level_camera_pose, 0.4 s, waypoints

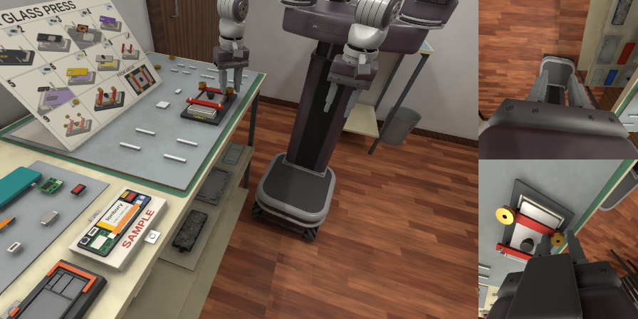R -10 349 710, 0 100 0, 92 0 39, 36. L 273 306 541, 0 100 1, -90 -1 44, 40. Base. Camera 1253, 4 68 73, 100 -6 0
R498587428500600500592500539036 L568576385500600501410499544040 B500500500

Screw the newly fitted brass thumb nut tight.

R498587427500600499520501598036
